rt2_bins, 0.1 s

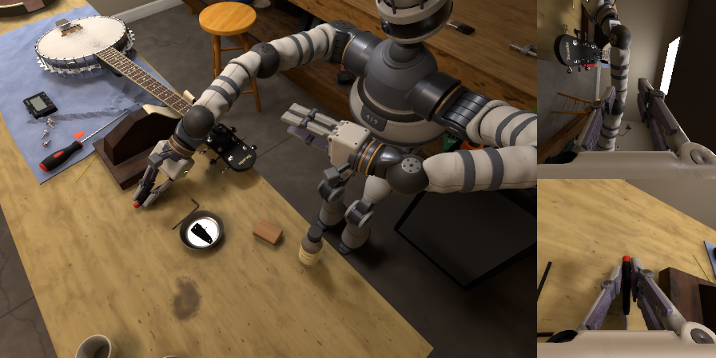R 751 -157 24, 75 -6 -66, 19 -93 31, 14. L 448 30 222, 22 -97 -8, 13 -6 99, 36. Camera 780 349 670, -37 -45 -81, -77 63 0

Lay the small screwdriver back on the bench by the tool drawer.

0 128 128 128 128 128 128 200 128 128 128 128 128 128 179
